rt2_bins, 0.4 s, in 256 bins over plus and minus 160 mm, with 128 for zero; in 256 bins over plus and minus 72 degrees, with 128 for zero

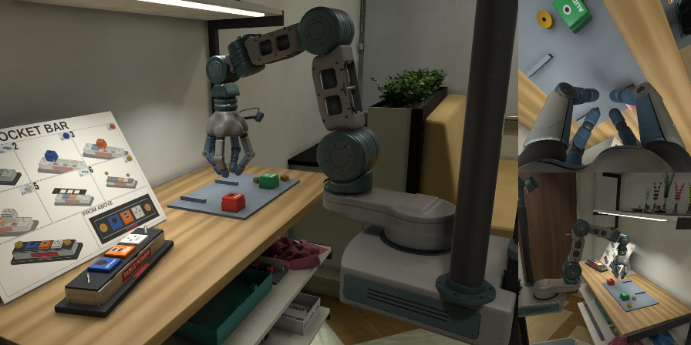R 561 7 97, 0 0 -100, -31 95 0, 31, tips 0 -26 156, 25 0 155, 0 25 155, -24 0 156. Base. Camera -159 871 392, 56 -78 -26, -82 -58 -2

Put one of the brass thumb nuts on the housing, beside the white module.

0 144 46 125 129 128 145 194 128 123 129 134 128 130 128 135 130 121 128 130 128 128 128
